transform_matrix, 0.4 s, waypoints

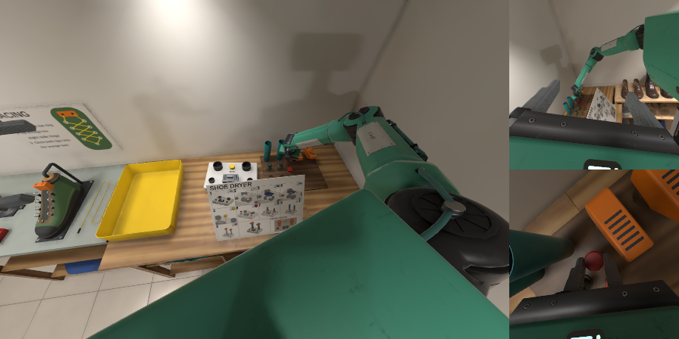R 649 -540 68, 23 -25 -94, -73 -68 0, 30. L 430 203 663, -10 -99 -11, -92 13 -37, 110. Base. Head -27 52. Camera 122 -35 856, 55 -28 -79, -46 -89 0
right matrix: 0.638 -0.734 0.233 0.649 -0.689 -0.679 -0.253 -0.540 0.343 0.001 -0.939 0.068; gripper: 0.030
left matrix: -0.379 -0.920 -0.100 0.430 -0.061 0.132 -0.989 0.203 0.924 -0.369 -0.106 0.663; gripper: 0.110
base: 0.000 0.000 0.000
head: -0.473 0.908

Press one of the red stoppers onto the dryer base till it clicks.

right matrix: 0.639 -0.733 0.234 0.649 -0.690 -0.681 -0.246 -0.537 0.339 -0.004 -0.941 0.077; gripper: 0.027
left matrix: -0.379 -0.920 -0.099 0.430 -0.061 0.132 -0.989 0.203 0.923 -0.369 -0.106 0.663
